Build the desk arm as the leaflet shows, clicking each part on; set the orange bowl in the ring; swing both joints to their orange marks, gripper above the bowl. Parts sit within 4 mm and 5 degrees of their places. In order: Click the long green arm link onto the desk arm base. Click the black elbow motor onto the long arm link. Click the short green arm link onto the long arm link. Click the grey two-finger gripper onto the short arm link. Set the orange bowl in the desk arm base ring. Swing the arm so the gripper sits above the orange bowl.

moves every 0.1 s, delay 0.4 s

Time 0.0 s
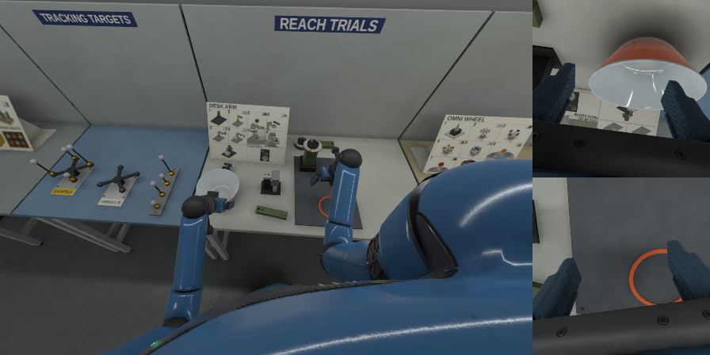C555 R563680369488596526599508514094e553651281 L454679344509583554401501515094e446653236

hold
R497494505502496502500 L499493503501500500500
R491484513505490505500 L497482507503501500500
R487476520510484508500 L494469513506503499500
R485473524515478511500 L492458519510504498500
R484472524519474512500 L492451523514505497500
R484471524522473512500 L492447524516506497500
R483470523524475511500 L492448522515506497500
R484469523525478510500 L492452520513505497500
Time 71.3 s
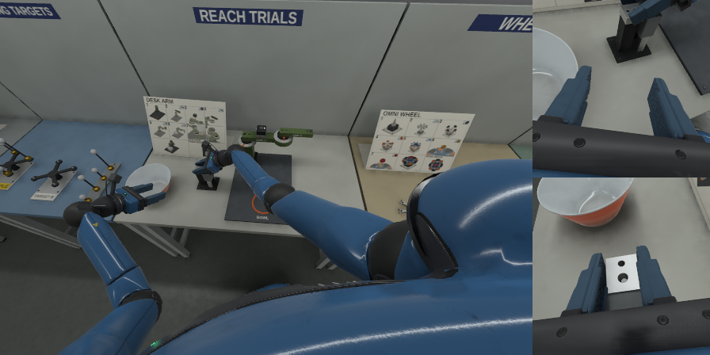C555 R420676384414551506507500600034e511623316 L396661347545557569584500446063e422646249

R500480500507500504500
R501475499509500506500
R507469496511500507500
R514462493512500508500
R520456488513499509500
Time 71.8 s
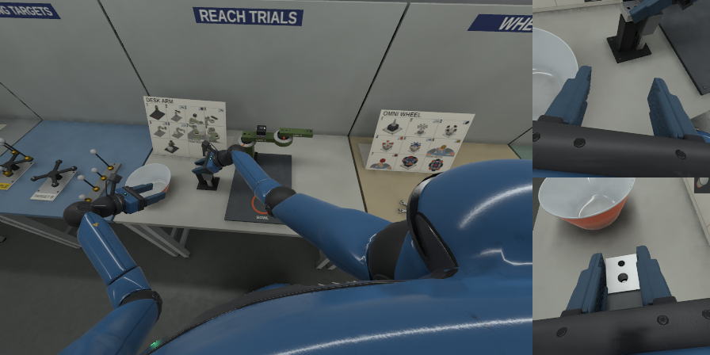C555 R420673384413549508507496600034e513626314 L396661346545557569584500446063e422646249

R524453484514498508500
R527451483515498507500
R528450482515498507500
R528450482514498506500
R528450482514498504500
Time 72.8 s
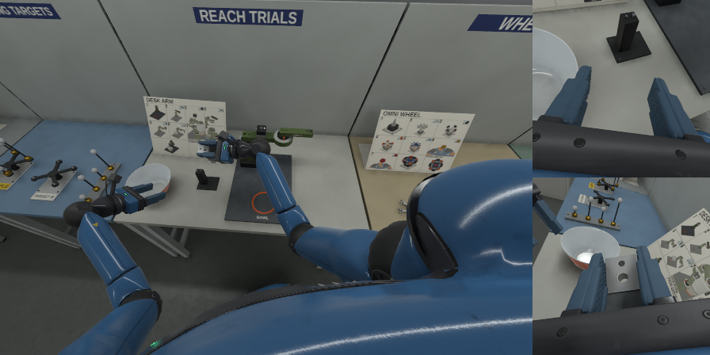C555 R441628372404520522510452587034e530645293 L396661347545557569584500446063e422646249

R543461492515503498500
R548466496514505496500
R552472500513507495500
R555479504511508494500
R557485508509510493500
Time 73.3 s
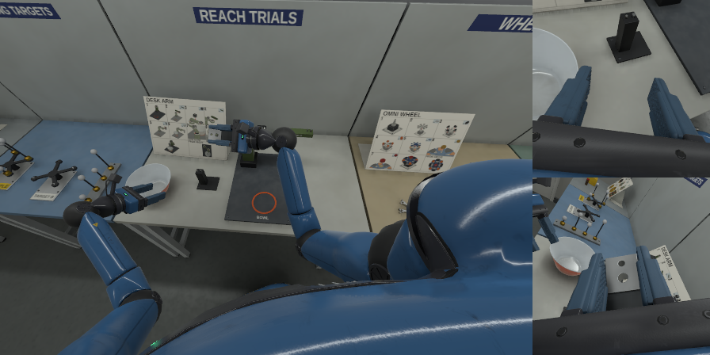C555 R459602363404512525510430571034e536647291 L396661347545557569584500446063e422646249

R558493512506511492500
R559499516503512492500
R558505520499511492500
R556511524496510492500
R553518528492508493500
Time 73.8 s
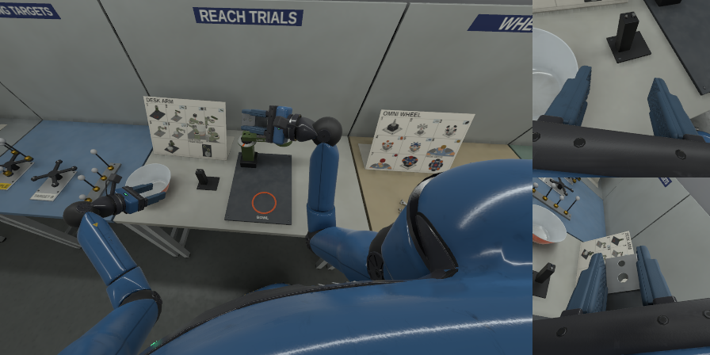C555 R488589363410514541510415552034e544646294 L396661347545557569584500446063e422646249

R549523531488507494500
R544528534485505495500
R540531535483502497500
R535533535481500499500
R531534534480500500500
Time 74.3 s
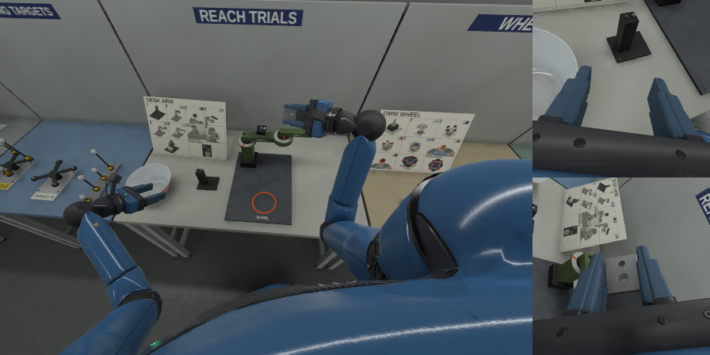C555 R518593374422528556508416553034e555644299 L396661347545557569584500446063e422646249

R526533533479499501500
R522531530479499503500
R517528527479499504500
R514525524480498504500
R512521520481498505500
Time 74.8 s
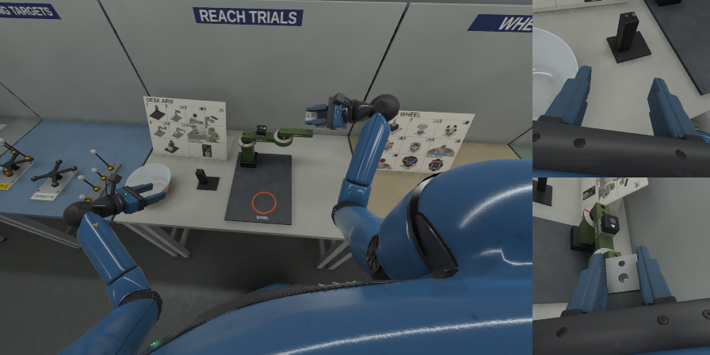C555 R539610393425548545507437578034e564636310 L396661346544557569584500446063e422646249

R510518516481499505500
R507513513483500505500
R504509509486500504500
R503505505490500503500
R501502502494500502500
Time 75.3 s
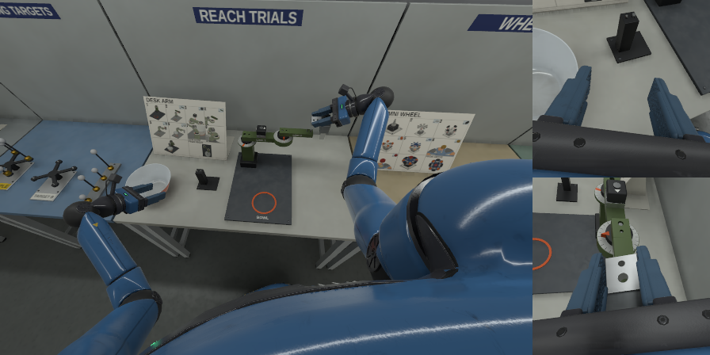C555 R548625407419554521507473596034e571622324 L396661346544557569584500446063e422646249

R501501501496500501500
R501501500497500500500
R500500500498500500500
hold
R500499500
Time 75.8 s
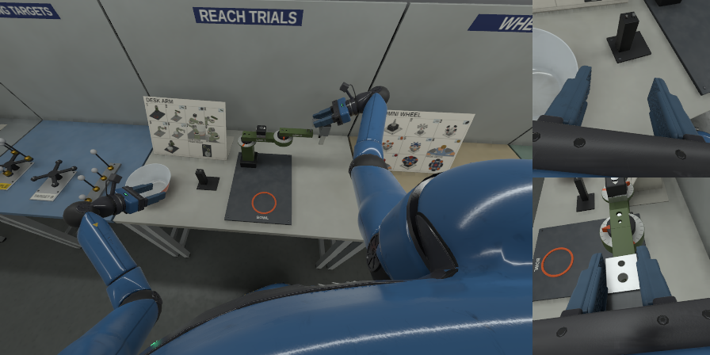C555 R550630411415551508507496600034e574610332 L396661346544557569584500446063e422646249

hold
R499500500
R492504500
R485508501
R487511501
R492511500
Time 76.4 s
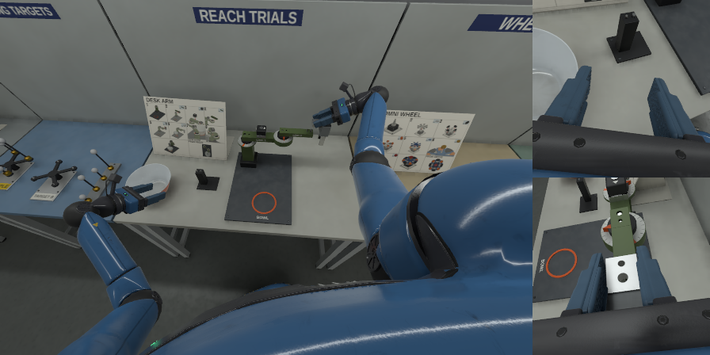C555 R551631412414551506507500600034e574608333 L396661346544557569584500446063e422646249

R497511500
R500511500
R501507499
hold
hold
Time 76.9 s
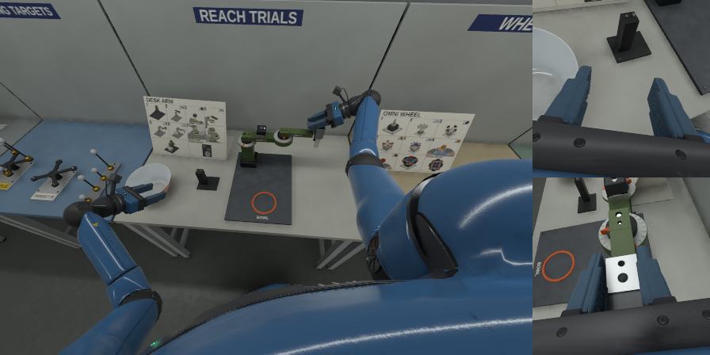C555 R545635412414551506507500600034e571610333 L396661346545557569584500446063e422646249

R500499500
hold
hold
R500502499
R500505499
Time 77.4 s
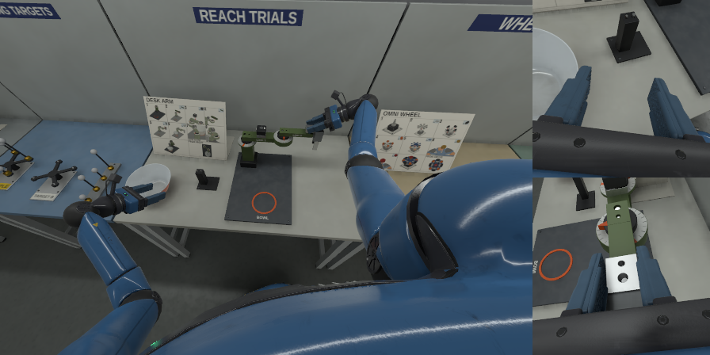C555 R545639412414551506507500600034e571611332 L396661347545557569584500446063e422646249

R500507500
R500508500
R501510499
R500514500
R500515500
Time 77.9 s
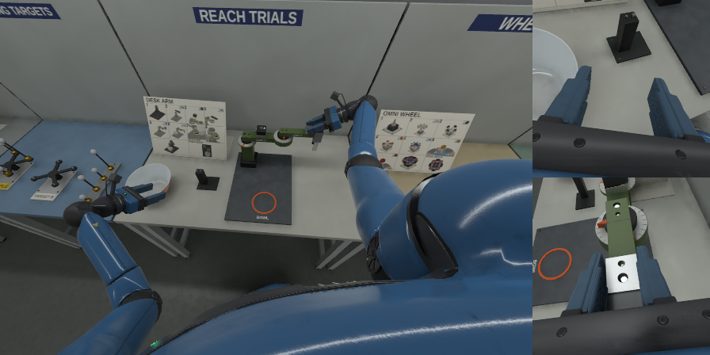C555 R545640412414551506507500600034e571611332 L396661347544557569584500446063e422646249

R500515500
hold
R500514500
R500510500
R500504500
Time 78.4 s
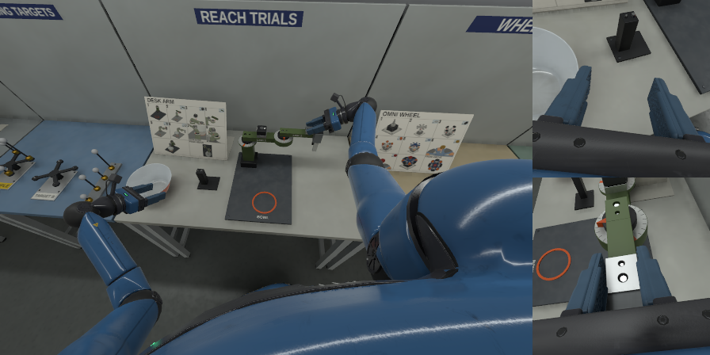C554 R546641414414551507508499600034e572610335 L396661347545557569584500446063e423646250

R500500500
R500497500
R501496500
hold
hold
R501498499499500500528
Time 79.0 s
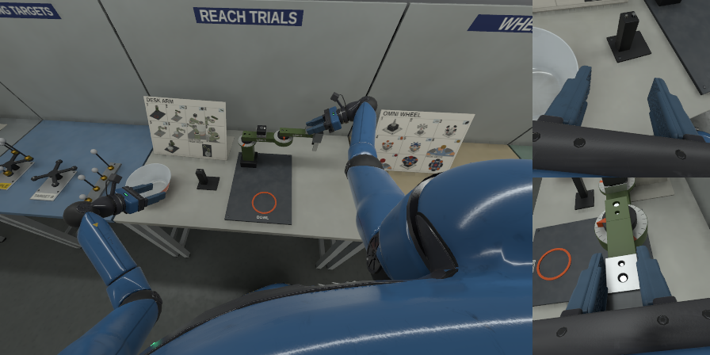C555 R545640412414551507507499600034e571611332 L396661347545557569584500446063e422646249

R501499499
hold
hold
hold
hold
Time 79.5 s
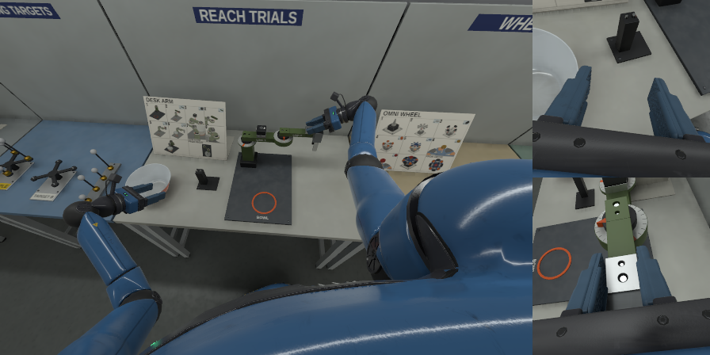C555 R545640412414551506507500600034e571611332 L396661346545557569584500446063e422646249

hold
hold
hold
hold
hold
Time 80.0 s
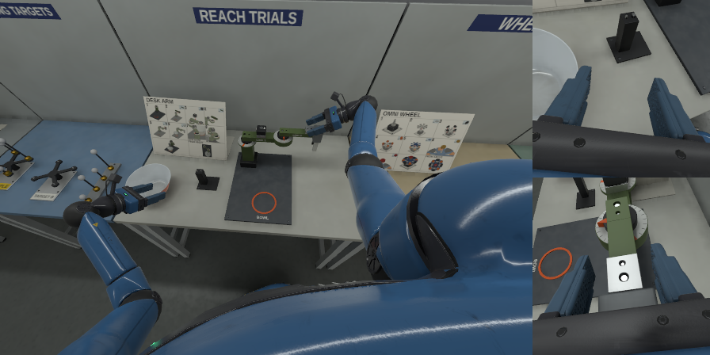C555 R545640412414551506507500600062e571610333 L396661347544557569584500446063e422646249

R500490500 L494507508504499507487
R500480499502500500500 L488514518508497515477
R500478496508497499500 L485519522510496522500
R500481493516493498500 L484519523510496527500
R501485491527489496500 L485517520507496524500
R501491489536485495500 L488514516504497518500
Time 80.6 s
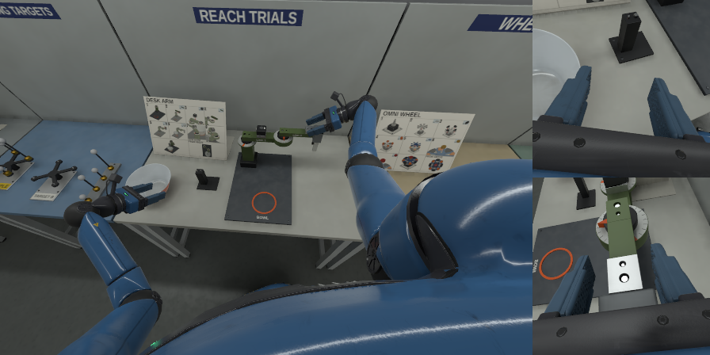C555 R545639412414551506507500600062e571610333 L395662348542557571584504447063e422646249

R501495489539483493500 L494508509502498510500
R501497490539483492500
R501498491538483490500
R501499491538482489500
R501499492538482488500 L500500500
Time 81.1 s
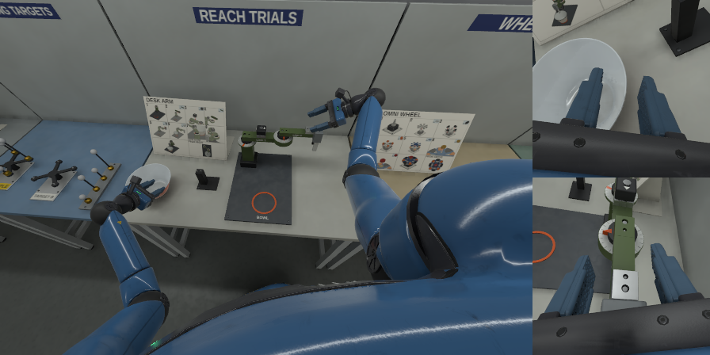C555 R545630409416553512494469595062e570618327 L387671358516558580578542454040e426647249

R501499492538482487500
R501499492537482486500
R502499492536482484500
R502500491535481483500
R501499491535481482500
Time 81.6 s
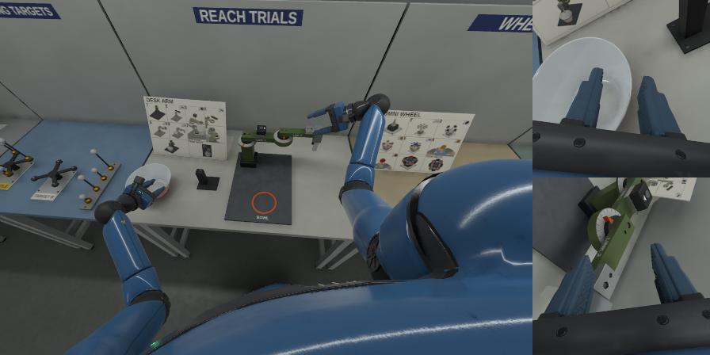C555 R546629404420555526455418535062e569627319 L387672360512558581576547456040e427648249

R501500491535481481500
R501500490533481481500
R502500489530483481500
R502500489527485482500
R501499490520488486500
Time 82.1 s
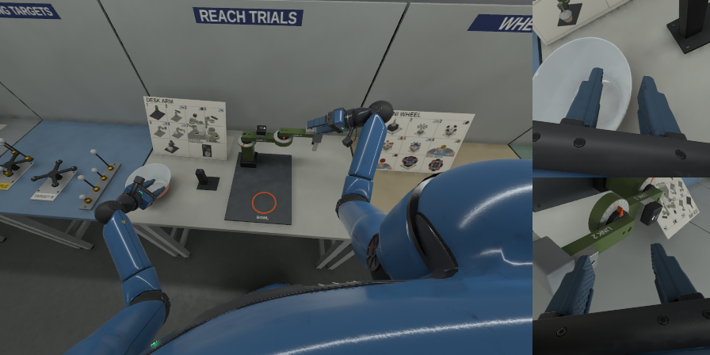C555 R547628399426556537432438461062e566634312 L387672360512558581576547456040e427648249

R501499492513492490500
R500500495507495495500
hold
hold
hold
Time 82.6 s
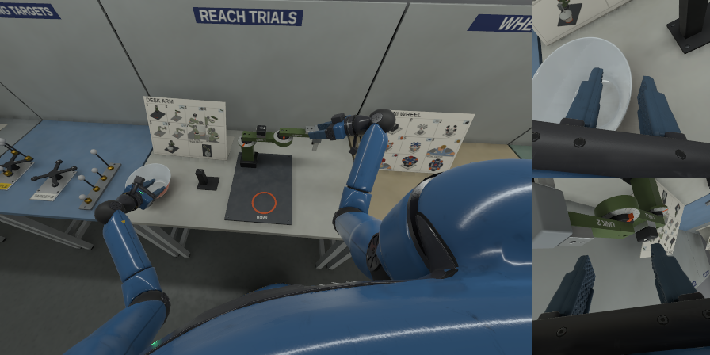C555 R548628394433557546438489423062e564640304 L387672360512558581576547456040e427648249

hold
L500509503
L501518506
L501521507
L501519507501501500500
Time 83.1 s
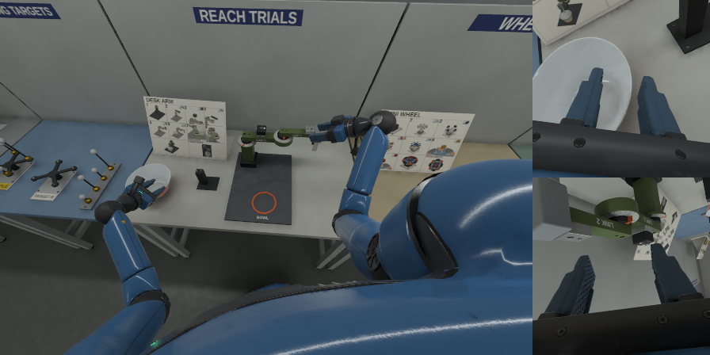C555 R548628392433558547442500418062e564640303 L387672360512558581576547456040e427648249

L501516506
L501513505500500500460
L500508502
hold
L500500500
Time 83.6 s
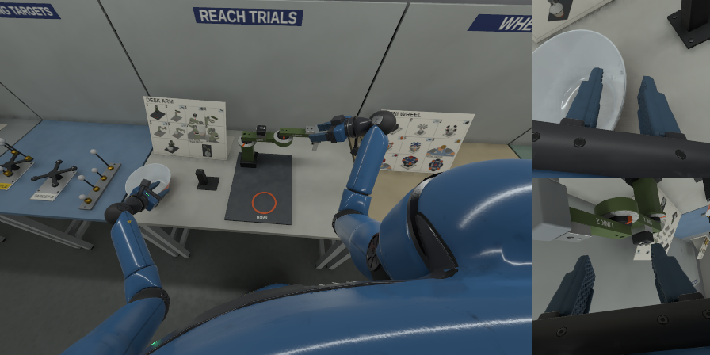C555 R548628392433558547442500418062e564640303 L387681363513557581576547455040e426647250

L500500500
hold
hold
hold
hold
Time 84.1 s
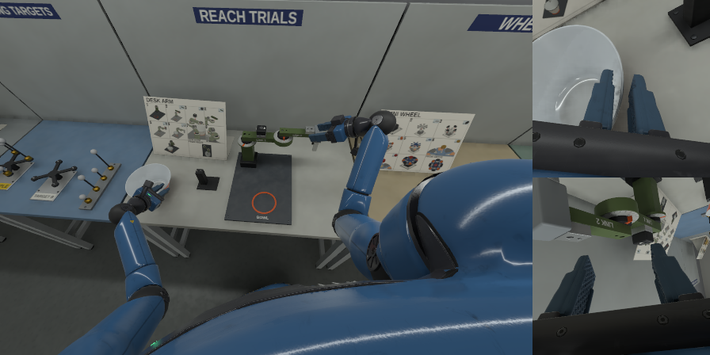C555 R548628392433558547442500418062e564640303 L387684364512557581576547455020e426646252

hold
hold
L500501499
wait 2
L502490498
L506480495
L519477487501503500500
R501499499 L536480476501507500500
L546483469501511500500
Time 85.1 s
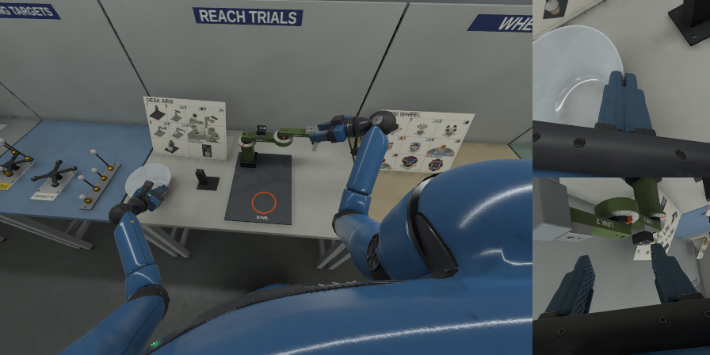C555 R548628392433558547442500418062e564640303 L387684364512557581576548455003e426646252

L550485467501513501500
L553488468501515501500
L555490470501517500500
L557492473501518500500
L558494475501519500500
